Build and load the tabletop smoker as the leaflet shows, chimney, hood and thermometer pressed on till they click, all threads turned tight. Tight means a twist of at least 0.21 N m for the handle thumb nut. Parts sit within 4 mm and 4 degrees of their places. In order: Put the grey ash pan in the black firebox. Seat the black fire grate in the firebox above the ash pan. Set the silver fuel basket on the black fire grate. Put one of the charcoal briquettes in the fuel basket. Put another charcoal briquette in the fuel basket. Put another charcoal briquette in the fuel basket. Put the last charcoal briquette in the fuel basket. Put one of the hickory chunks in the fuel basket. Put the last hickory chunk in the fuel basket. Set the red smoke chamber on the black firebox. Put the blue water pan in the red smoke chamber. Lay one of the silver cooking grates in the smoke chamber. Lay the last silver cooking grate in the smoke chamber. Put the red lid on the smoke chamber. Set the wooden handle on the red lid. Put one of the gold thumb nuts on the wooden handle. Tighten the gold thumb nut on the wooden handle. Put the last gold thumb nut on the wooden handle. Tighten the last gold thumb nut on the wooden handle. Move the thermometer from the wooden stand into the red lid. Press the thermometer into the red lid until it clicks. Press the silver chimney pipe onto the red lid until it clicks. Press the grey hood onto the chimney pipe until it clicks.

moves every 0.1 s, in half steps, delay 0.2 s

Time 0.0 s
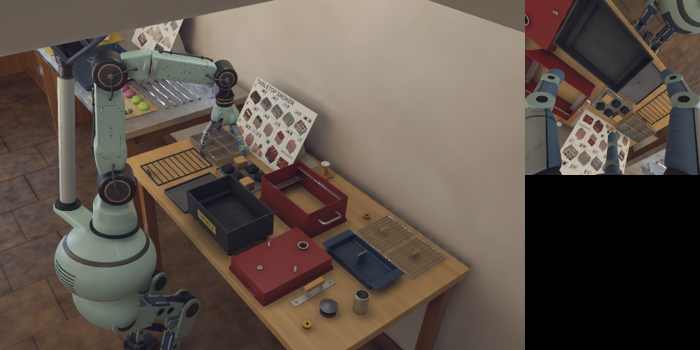C535 R473742638500600500425501566142t500418647i571541647m429541647e390667613

hold
R500496500
R500486500e501488498
R500474500e499472497
R500462500e500460496
R500454500e499458497
R500448500e499460497
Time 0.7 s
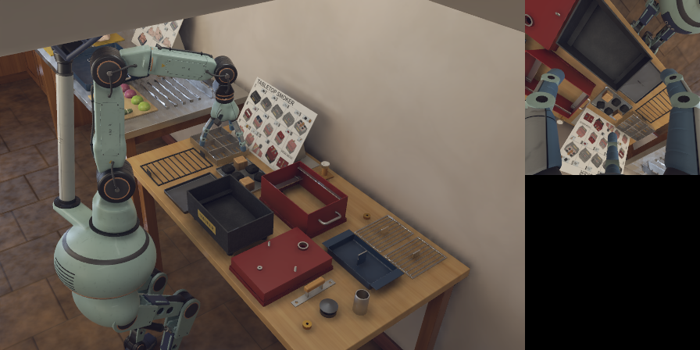C535 R473737637501600500425501566142t500418647i571541647m429541647e390662613

R502452501e501460498
R502458501e501460498
R502458501e501458498
R499458502e499458497
R499458502e498458499
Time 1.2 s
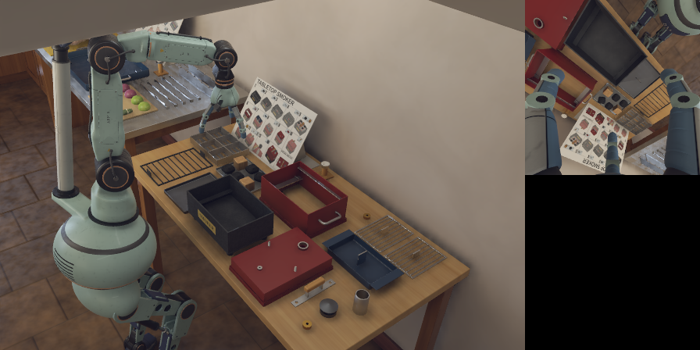C535 R473724638501600500425501566142t500418647i571541647m429541647e390651612

R500458500e498458499
R502460501e501456498
R502458501e501454498
R500456500501500498500e499454497
R500458500e499452497
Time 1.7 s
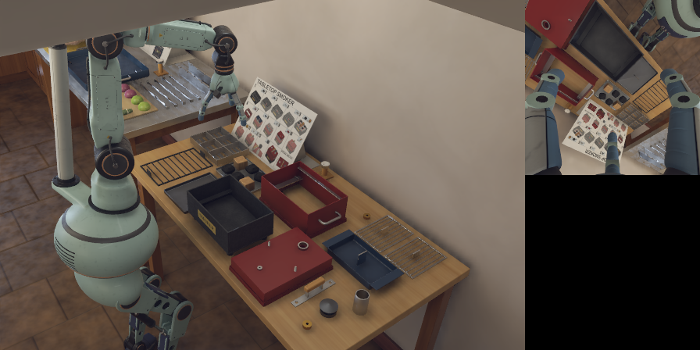C535 R473712638501600500425501566142t500418647i571541647m429541647e390640612

R500462500500500500500e503452499
R500470500e505452498
R500486500e505464498
R498498499499500502500
hold
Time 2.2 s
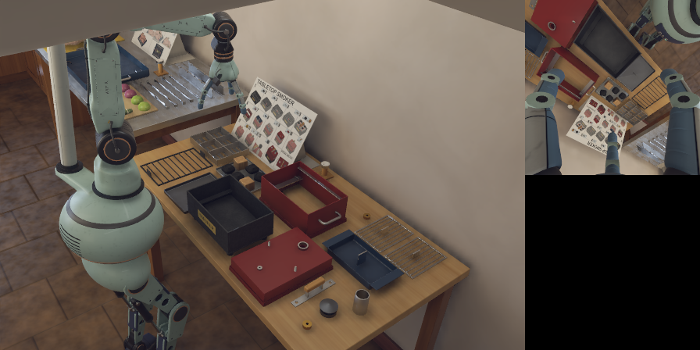C535 R473703638501600500425501566142t500418647i571541647m429541647e390627611

hold
hold
hold
B499500499
B491499494
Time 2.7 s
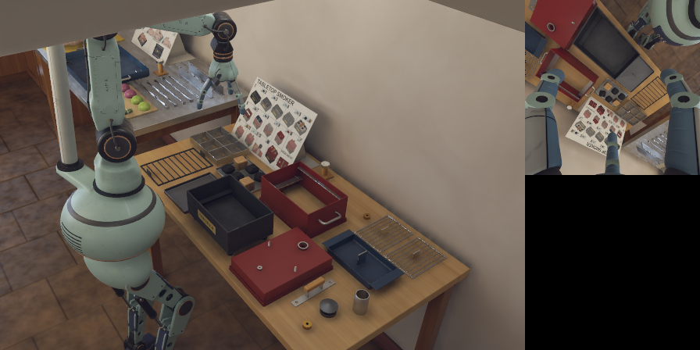C535 R472704637500600500425500566142t500418647i571541647m429541647e390627611

R499498497 B478498486
B463497476
B451496469
B443496464
B441496462
